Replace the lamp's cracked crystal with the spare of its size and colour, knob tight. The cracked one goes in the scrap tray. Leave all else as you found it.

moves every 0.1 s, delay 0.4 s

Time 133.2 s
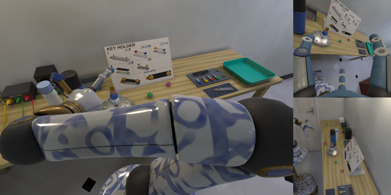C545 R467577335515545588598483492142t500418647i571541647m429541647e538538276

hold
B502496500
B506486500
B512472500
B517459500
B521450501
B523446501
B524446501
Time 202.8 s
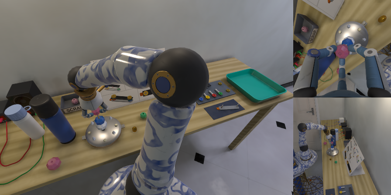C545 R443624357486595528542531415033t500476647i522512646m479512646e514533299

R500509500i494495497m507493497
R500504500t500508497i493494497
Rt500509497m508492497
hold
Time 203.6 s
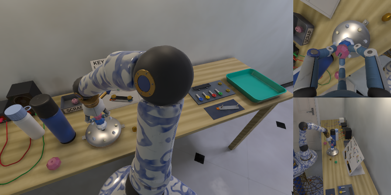C545 R443634357486595528542532415033t500476647i522512646m479512647e508533299

Rt500499500i502501500m498501500
Rt500498500i502501500m498501500
R500499500t500497500i503501500m497501500
R500491500t500496500i503502500m497502500
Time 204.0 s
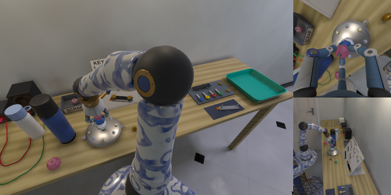C545 R443634357486595528542531415035t500475646i523513646m478513646e509533299

R501481500t500496500i502501500m497502500
R502475500499501500500
R506475501498501499500e516502499
R522487503496503498500e521504500
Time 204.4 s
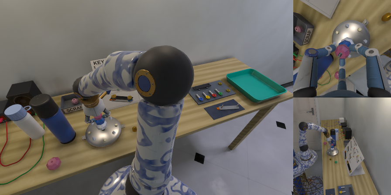C545 R443633357486595528543531415041t500472646i526514646m475514646e509533299

R538501504494505498500e527506502
R547514505493507498500e526507503
R548521505492507497500e521506504
R546526505492507497500e515506506
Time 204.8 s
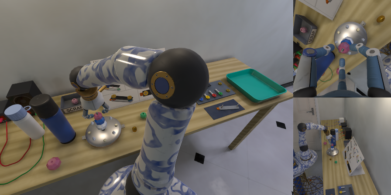C545 R447624358488596526541528413045t500469646i527515646m473515646e517534299

R544530505492507497500
R540535504492507496500
R535538504492507496500
R527540504493507497500
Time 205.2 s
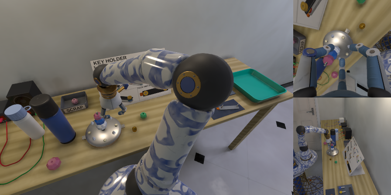C545 R467632360493598516533517407045t500469646i527515646m473515646e527537301

R519540503494506498500
R510532501496504498500
R503522500498502498500
R500511500
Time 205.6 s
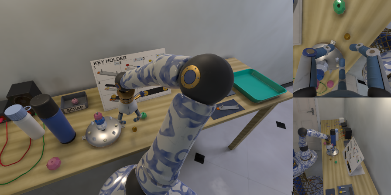C545 R483650361498600503522503403045t500469646i527515646m473515646e530541309

hold
hold
hold
hold
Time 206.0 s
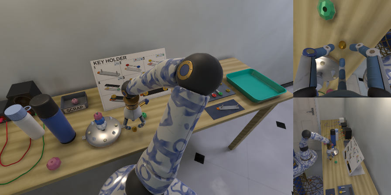C545 R485659361500600500520500402045t500469646i527515646m473515646e530545317

R500506499t500502500i499500500m502499500
R500513499t500504500i497499500m504498500
R500517500
R500518500t500504500i497498500m504498500
R499516499t500504500i497498500m504498500
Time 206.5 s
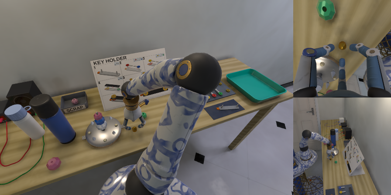C545 R485660361500600500520500402045t500469646i527515646m474515646e530545318

R500513499t500504500m504498500
R500507500t500504500i497498500m504497500
R500502500t500504500m504497500
Rt500504501i497498501
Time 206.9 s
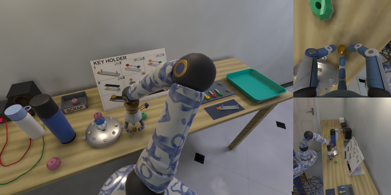C545 R485667361500600500520500402036t500474646i523513646m478513646e529548323

Rt500504501i497498501m504498501
Rt500504500i497498500m504498500
Rt500506500i496498500m504497500
Rt500503499i497499499m502498499
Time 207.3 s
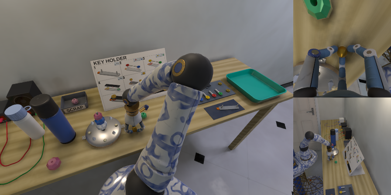C545 R485669361500600500520500402027t500479646i520512646m482510646e529548324

Rt500505497i493496497m506496497
Rt500506497i491495496m508495496
Rt500506497i492495496
R500499500
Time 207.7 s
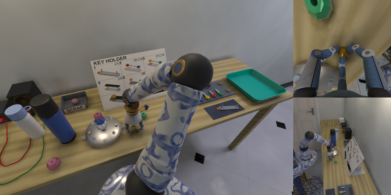C545 R485668361500600500520500402023t500482648i519511647m484510647e529548324

R500492500i493495497
R500483500
R500476500500497500500
R498471500500493500500
R494467499500488500500
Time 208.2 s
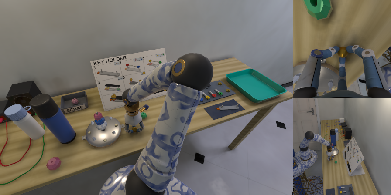C545 R485667361500600500520500402022t500482647i518511646m484509646e529548323

R490463499500484500500
R485463499499483500500e505498489
R480464499499482500500
R476467499499482500500e503503502
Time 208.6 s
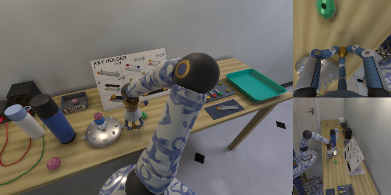C545 R484655361500600501529500404022t500482647i518510646m485509646e530543315

R473468498500482500500e507508512
R471471498500482500500e510515522
R469472498499482500500e504515526
R466475498499483500500e497515528
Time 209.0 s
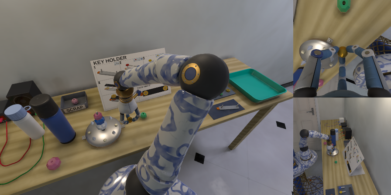C545 R477641360500600500550500414022t500482647i518510646m485509646e531542312

R465477498500483500500e490514528
R464480498500483500500e486516531
R463482497500482500500e481514529
R465489497500484500500e478512526
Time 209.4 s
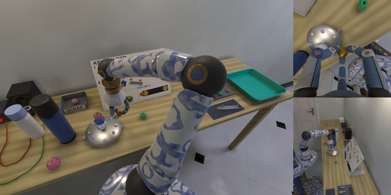C545 R463628359500600500573500432022t500482647i518510646m485509646e533548321

R469496498500486501500e480516526
R481505499500491501500e489515520
R493510500
R499508499500499500500
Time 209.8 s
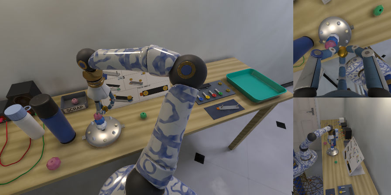C545 R449621358501600500587500450022t500482647i518510646m485509646e525554333

hold
hold
hold
hold
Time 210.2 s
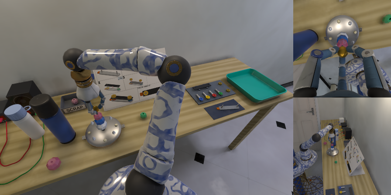C545 R442623358500600500592500460022t500482647i518510646m485509646e521558339

R500501500
R500503500500501500500m506494497
R500504500500505500500
R500503500500509500500
R500503500500512500500
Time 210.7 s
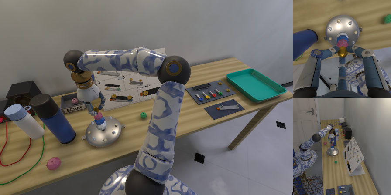C545 R442624358500600500592500460022t500482647i518510646m485509646e521558339

R500503500500513500500
R500503500500511501500
R500503500500509501500i493496497m508496496
R501503500500507500500
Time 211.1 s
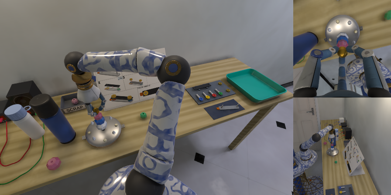C545 R443626358501600500585499448022t500482647i518510646m484509646e521557338

R500503500500505500500
hold
R500500500
hold
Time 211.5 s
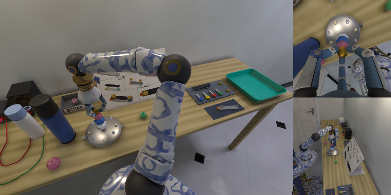C545 R443627358500600500578500438021t500482647i518510646m484509646e521556337

hold
R500500500500508500500
R500500500500523500500
R500500500500538500500
R500500501500549500500
R500500501500554500500t500507497i492496496m507494496
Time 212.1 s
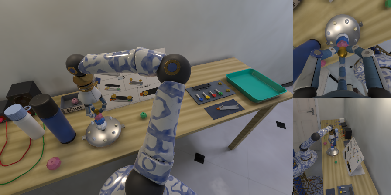C545 R442627358500600500574500433021t500482647i518510646m485509646e520555336

R500500500500556501500
R500500500500557501500
R500500501500556501500
R500500500500557501500
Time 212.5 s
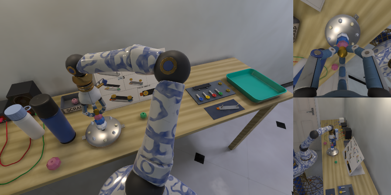C545 R442627358501600500517500402021t500482647i518510646m485509646e516547328

R501500500500557500500
R501500500499556500500
R500500500500556501500
R500500500500557501500i493495497m507495497
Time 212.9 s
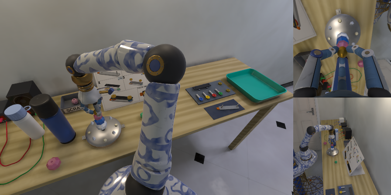C545 R443627358500600500447500415021t500482647i518510646m485509646e509540318

R500500500500557501500
R501500500500556501500
R501500500500556500500
R500501500500556500500
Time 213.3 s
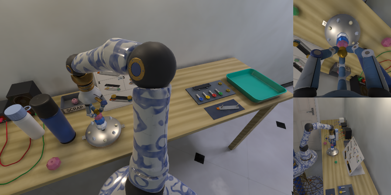C545 R443627358500600500400500493021t500482647i517510646m484509646e502536310

R500501499500556501500
R500500499500557501500
R500500499500557501500
R500501500500556501500
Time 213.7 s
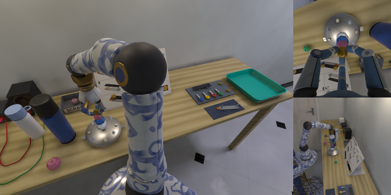C545 R443627358501600500421500561021t500482647i518510646m485509646e498534306

R500501499500556501500
R500500499500556501500
R499500500500556500500
R499500500500557500500
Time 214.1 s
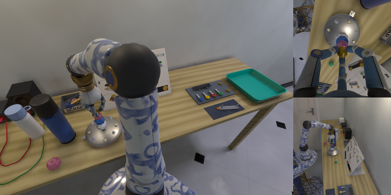C545 R443628358500600500503500600021t500482646i518510646m485509646e495534303

R500500500500557501500
R500500500500557501500m507493496
R499500500500556501500
R499501500500556500500
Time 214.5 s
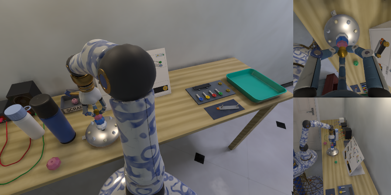C545 R443628358501600500576500565021t500482646i518510646m485509646e493533302

R499501500500557500500
R499500501500550501500
R500500501500536501500
R500500500500522500500
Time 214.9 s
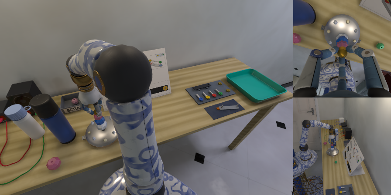C545 R443628358500600500600500499021t500482647i518510646m484509646e492533301

R500500500500512500500
R500501500500507500500
R500501500500504500500
R500500500500503500500
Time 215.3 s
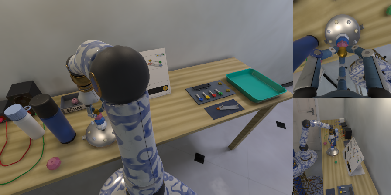C545 R443628358500600500578500437021t500482647i518510646m484509646e491533300

R500501500500503500500
R500501500500503500500
R500500500500503500500
R500500500500503500500
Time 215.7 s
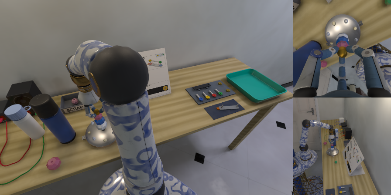C545 R443628358500600500573500431021t500482647i518510646m484509646e491533300

hold
hold
hold
R500500500500499500500t500506498i495497498m505496498e495500498
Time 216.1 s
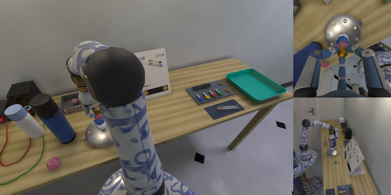C545 R443628358500600500570500428021t500482647i518510646m485509646e488533298

R500500500500497500500t500502499i498499499m502499499
R500500500500494499500t500499500i501500500m499500500
R500500500500487499500t500499500i501500500m499501500
R500501500500470500500t500498500i502501500m499501500
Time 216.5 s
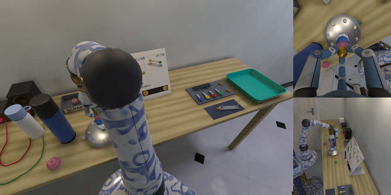C545 R443628358500600500569500427021t500482647i518510646m484509646e487533297

R500500500500454500500t500498500i502501500m498501500
R500500500500446500500t500496500i503501500m497502500
R500500500500444499500i501501500m497502500
R500500500500444499500
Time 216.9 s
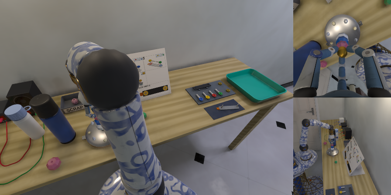C545 R443628358500600500579500439025t500480647i519511646m483509646e487533297

R500500501500443500500m498501500
R500500500500443500500
R501500500500444500500
R500499500500444500500
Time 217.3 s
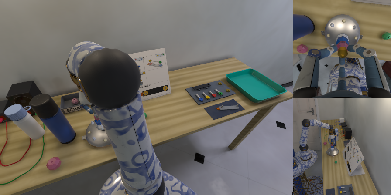C545 R443628358501600500599500513031t500476647i521512646m480511646e487533298

R500499501501444500500
R500500500501443499500
R500500500500444499500
R500500500500444499500
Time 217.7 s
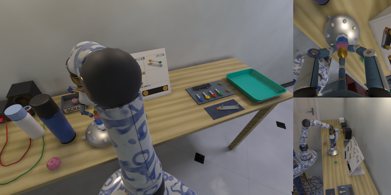C545 R443628358500600500548500587032t500476647i521512646m479512646e488533298

R500500500500444499500
R500500500500443499500
R500500500500444500500
R500500500500444500500
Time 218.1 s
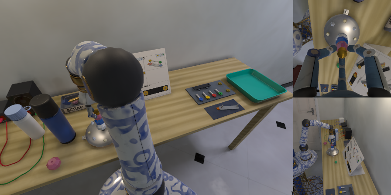C545 R443628358500600500478500598032t500476647i521512646m479512647e489533299

R501500500500444499500
R500500500500444499500
R500500500500443499500e505501504
R500499500500443499500
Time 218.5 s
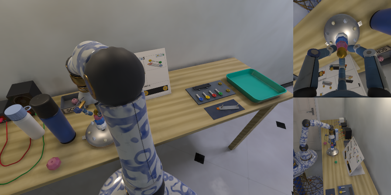C545 R443628358500600500413500549032t500476647i521512646m479512647e490533299

R501499500500444500500
R500500500500444500500
R500500500500443499500
R500500500501444499500
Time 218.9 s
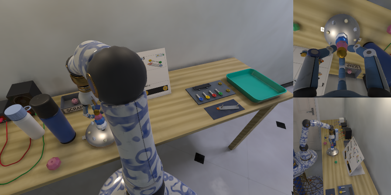C545 R443628358500600500405500469032t500476647i521512646m479512647e491533301

R500500500500444500500
R501499500500444500500
R500500500500445500500
R500500500501454499500
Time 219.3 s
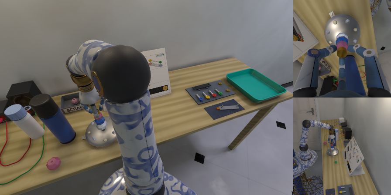C545 R443628358500600500459500409032t500476647i521512646m479512647e492533301

R500500500501465499500
R500500500500479500500e505501505
R500500500499489500500e508501508
R501500500500494500500e510502509
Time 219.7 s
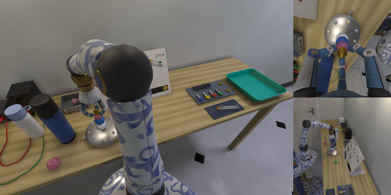C545 R443628358500600500543500410032t500476647i521512646m479512647e493533302

R500500500500495500500e511502509
R500500500500494500500e511503510
R500500500500493500500e512504511
R500500500500492500500e514505513
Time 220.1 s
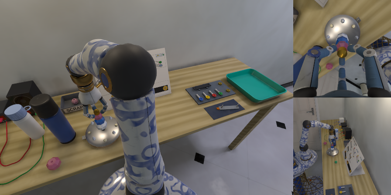C545 R443628358500600500562500422032t500476647i521512646m479512646e496534304

R500500500500491500500e516506516
R500500501500489500500e518508519
R500500500500488500500e520510521
R500500500500486500500e522514525
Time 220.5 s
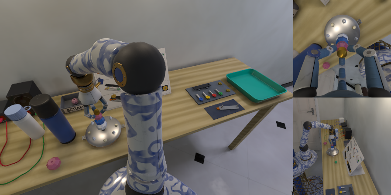C545 R443628358500600500570500429032t500476647i521512646m479512646e501535309

R500500500499485500500e524519529
R500500500499484500500e524523532
R500500500500485500500e522525531
R500500500500491500500
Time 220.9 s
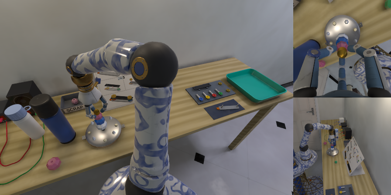C545 R443628358500600500580500440032t500476647i521512646m479512646e509540318

R500500500500497500500
hold
hold
R500500500500502500500t500504500i498499500m502499500e502504505
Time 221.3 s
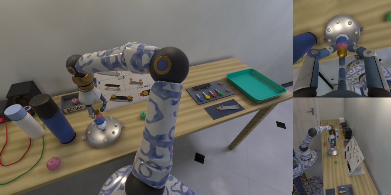C545 R443628358500600500591500459032t500476647i521512646m479512646e517548329

R500500500500504500500t500506500i496498500m504498500e504506507
R500500500500509500500t500506500i496498500m504498500e503505506
R500500500500514500500t500506500i496498500m504498500
R500500500500523500500t500500499i496497500m504498500
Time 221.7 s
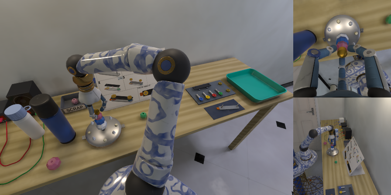C545 R443628358500600500591500459031t500477647i521512646m479512646e518549330

R501500500500534500500i501500500m504498500
R501500500500544501500t500505498i497498498m503498498
R500500500500551501500t500510497i493497496m506496496e483481475
R500500500500554500500t500512496i488495495m510493494
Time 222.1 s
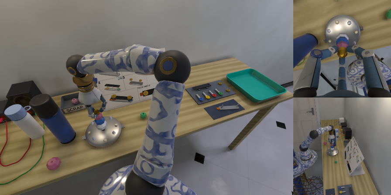C545 R443628358500600500581500441023t500481648i518510647m483510647e517549330

R500500500500554500500m511493494
R500500500500555501500
R500500500500555501500
R500500500500555501500m510492495
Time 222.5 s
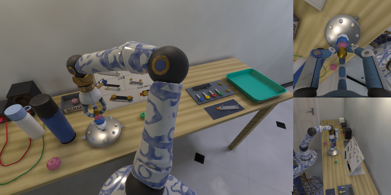C545 R443628358500600500531500405021t500482647i517509646m484510646e511541320

R500500500500555501500
R500500500500555501500
R499500500499554500500
R499500500499554500500
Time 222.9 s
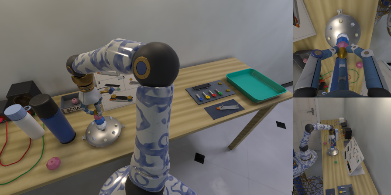C545 R443628358500600500453500412021t500483647i517510646m484510646e504537312

R500500500500555501500
R500500500501555501500e495498494
R500500501500555501500
R500500501500555501500
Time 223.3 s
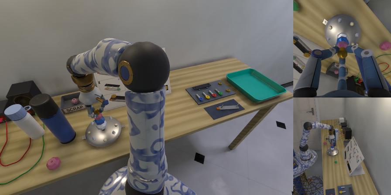C545 R443628358500600499401500483021t500483647i517510646m484510646e499535308

R500500501500555500500
R500500501500555500500
R500500501500555501500
R500500501500555501500i488496495m510491494
